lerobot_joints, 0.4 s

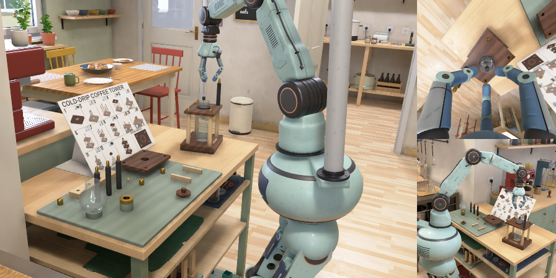R joints 58 27 83 4 67 -56, 295 -457 315, -1 0 -100, 100 -6 -1, 35, tips 0 -25 146, 22 13 146, -22 13 146. Torso joints 309. Base. Camera 262 1290 657, 1 -94 -33, -100 -3 4
{"j1.pos": 57.7, "j2.pos": 26.7, "j3.pos": 83.2, "j4.pos": 4.3, "j5.pos": 67.4, "j6.pos": -56.0, "grip.pos": 25, "thumb_x.pos": 0.0, "thumb_y.pos": -25.1, "thumb_z.pos": 146.2, "index_x.pos": 22.0, "index_y.pos": 12.9, "index_z.pos": 146.1, "middle_x.pos": -22.1, "middle_y.pos": 13.1, "middle_z.pos": 146.1, "t1.pos": 309.5, "forward.pos": 0.0, "left.pos": 0.0, "turn_left.pos": 0.0}

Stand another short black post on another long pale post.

{"j1.pos": 47.9, "j2.pos": 22.3, "j3.pos": 93.6, "j4.pos": 4.0, "j5.pos": 60.7, "j6.pos": -55.8, "grip.pos": 25, "thumb_x.pos": 0.0, "thumb_y.pos": -25.2, "thumb_z.pos": 146.2, "index_x.pos": 22.2, "index_y.pos": 13.1, "index_z.pos": 146.1, "middle_x.pos": -22.1, "middle_y.pos": 13.2, "middle_z.pos": 146.0, "t1.pos": 309.4, "forward.pos": -0.1, "left.pos": -0.1, "turn_left.pos": 0.0}
